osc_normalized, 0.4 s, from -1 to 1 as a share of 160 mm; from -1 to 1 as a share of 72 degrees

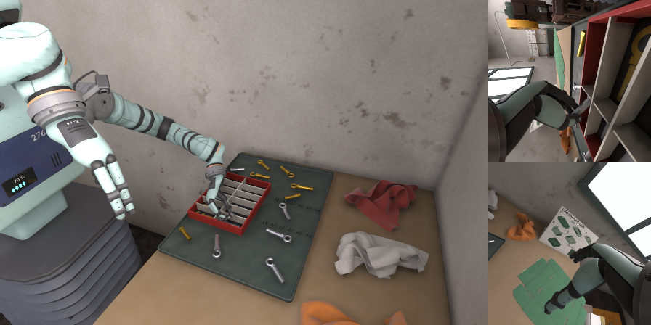R 436 -98 1183, 0 0 -100, 89 -45 0, 81, tips 13 -10 103, 18 89 104, 3 90 105. L 461 220 852, 67 -16 -72, 13 99 -9, 6, tips 13 -28 104, 20 -47 106, 6 -47 105. Camera 734 -326 1439, -30 77 -56, 94 34 -4

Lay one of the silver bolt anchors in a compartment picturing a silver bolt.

[0.000, 0.000, 0.000, 0.000, 0.000, 0.000, -1.00, 0.000, 0.000, 0.000, 0.000, 0.000, 0.000, 0.000, 0.000, 0.000, 0.002, -0.004, -0.020, 0.000, 0.000, 0.000, 1.00, 0.000, 0.000, 0.000, 0.000, 0.000, 0.000, 0.000, 0.000, 0.000]
